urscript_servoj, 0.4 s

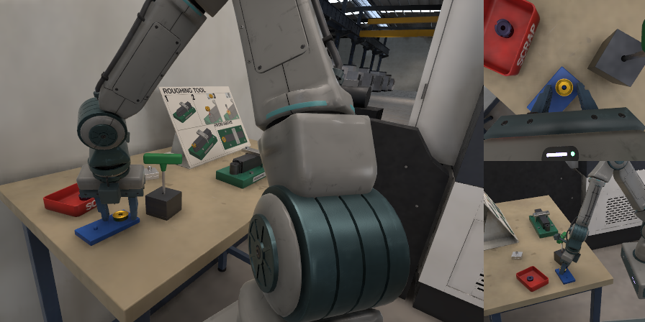R joints 24 29 45 129 -70 34 -77, 492 66 27, 29 -14 -95, -45 -89 -1, 46. Torso joints 519. Base. Camera -47 198 338, 71 -62 -32, -63 -77 8
servoj([0.4124, 0.5132, 0.7832, 2.2509, -1.2205, 0.5999, -1.3383])
rq_move(149)
set_torso([0.519])
set_base([0.000, 0.000, 0.0000])

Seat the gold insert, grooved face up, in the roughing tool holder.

servoj([0.4148, 0.5110, 0.7858, 2.2507, -1.2158, 0.6001, -1.3424])
rq_move(242)
